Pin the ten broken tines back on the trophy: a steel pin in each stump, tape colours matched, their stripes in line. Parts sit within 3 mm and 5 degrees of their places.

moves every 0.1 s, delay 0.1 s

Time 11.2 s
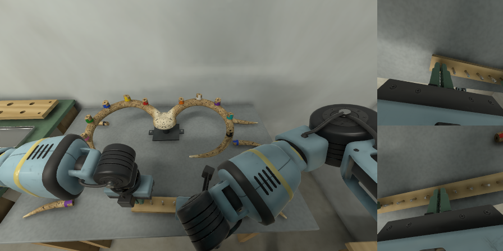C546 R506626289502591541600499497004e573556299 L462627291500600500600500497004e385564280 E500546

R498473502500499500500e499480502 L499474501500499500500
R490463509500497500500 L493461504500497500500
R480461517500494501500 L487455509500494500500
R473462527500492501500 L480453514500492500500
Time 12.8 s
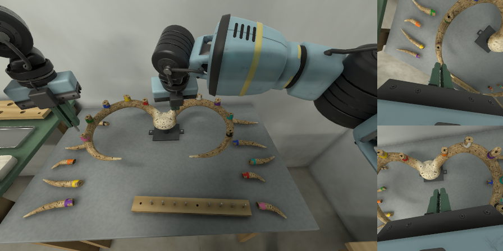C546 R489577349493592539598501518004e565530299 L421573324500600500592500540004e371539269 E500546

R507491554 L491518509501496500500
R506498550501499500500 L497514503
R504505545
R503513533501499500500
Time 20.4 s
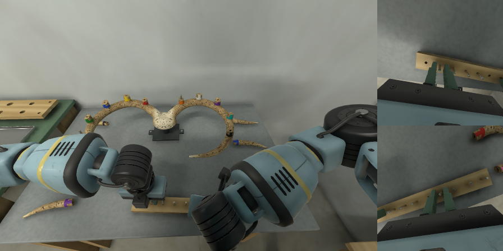C546 R516625288507591540599500483016e580555298 L471627290500600500600500496017e394565285 E500546

hold
hold
hold
R500488500 L500488500
R499475501 L499474501500499500500
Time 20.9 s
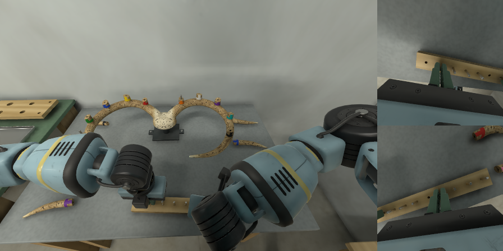C546 R516625288507591540599500483004e580554298 L471626290500600500600500496004e393564285 E500546

R492465506499499501500e499475502 L492462505500498500500
R483461513498498502500e495471502 L484457509500497501500
R476460519498497502500 L477456514499496501500
R473461523498496502500 L474457517499496501500
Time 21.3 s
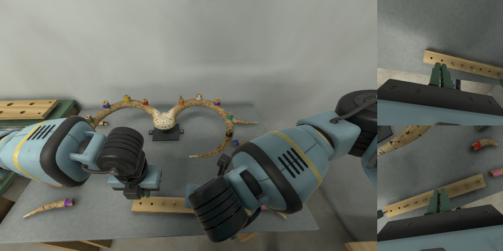C546 R512613291505592539599501485004e579546299 L467612292500600500600500499004e390557285 E500546

R472462527498496502500 L471459520499496500500
R473464530498497503500 L470461522500496500500
R475466533499497503500 L469463524500496501500
R478467536499496502500 L469465526499496501500
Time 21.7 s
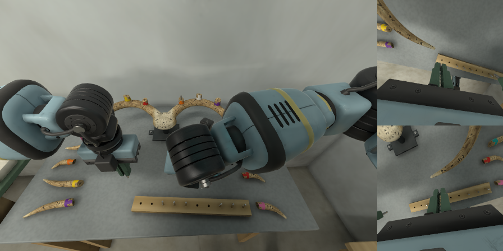C546 R500596303500593536599504490004e576537299 L455595301500600499600500505004e382548280 E500546

R482469540500496501500 L469467529499495501500
R487471544501496501500 L468470532500495500500
R493475547502495501500 L468475534501495500500e495485494
R500479549502495500500 L468479537501495500500e498487497
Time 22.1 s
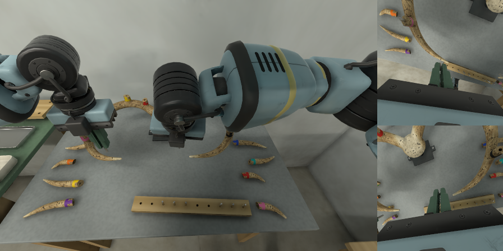C546 R493583320496593536600506495004e572531299 L442580313500600498599501512004e377541276 E500546

R506482551503495499500 L467484540501495500500
R511486551503495499500 L467489541501495500500
R515488552503495499500 L466493541501494500500
R518491552504495498500 L466498541501494501500
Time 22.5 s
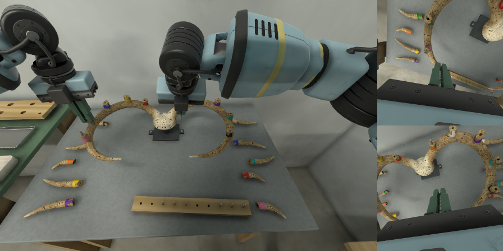C546 R494576341494592538600505503004e572529299 L427573330500600499598500519004e377538275 E500546

R519494550504495498500 L468506539501495501500
R520496550503495498500 L471513535501495500500
R520497550501495498500 L481518523501496500500
R519500549501494499500 L491520512501497501500
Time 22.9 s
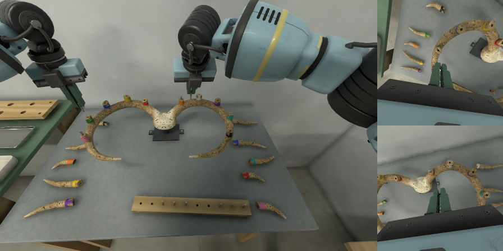C546 R502572363493591541599502510004e571530299 L414575346500600499596500527004e380538279 E500546

R517507544500494499500 L497514505
R514514537499495499500
R508519524499496499500 L500501500
R503520511
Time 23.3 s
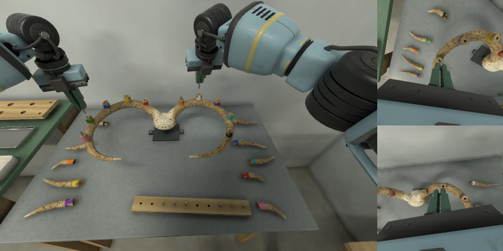C546 R510575382492591540598501518004e562533300 L411580349500600500595500530004e381540280 E500546

R501514503
hold
hold
hold
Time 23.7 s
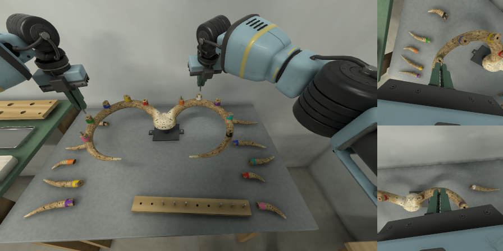C546 R511580385492591540598500520004e559536300 L411580349500600500595500530004e381540280 E500546

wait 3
R498501500 L500501500
R497502499 L500503500
R497504499 L500505500
R499504500 L500506500
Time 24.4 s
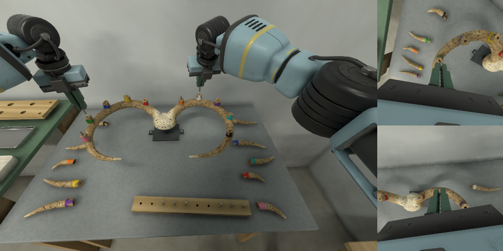C546 R510581385491591540598500520004e559536300 L411581349500600500595500530004e381540280 E500546

R499505500 L500506500
R500505500 L500506500
R500505500 L500506500
R500504500 L500506500
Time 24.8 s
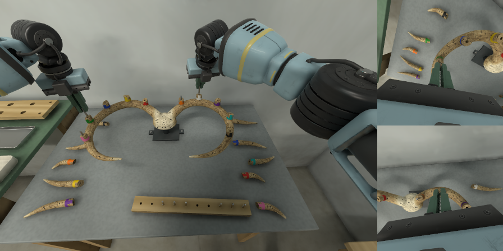C546 R510583385492591540598500520004e559537300 L411584349500600500595500530004e381542279 E500546

R500505500 L500505500
R500505500 L500506500
R500506500 L500506500
R500505500 L500506500
